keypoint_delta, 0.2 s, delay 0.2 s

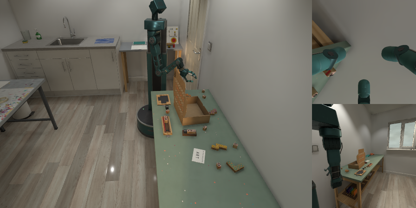R 389 843 1744, 87 48 -11, 49 -87 8, 56, tips 0 -37 152, 31 18 153, -32 18 153. Base. Camera 929, 0 55 83, 100 1 0

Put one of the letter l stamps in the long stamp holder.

R518491473487509490491533529i500500500m500500500 B500500500
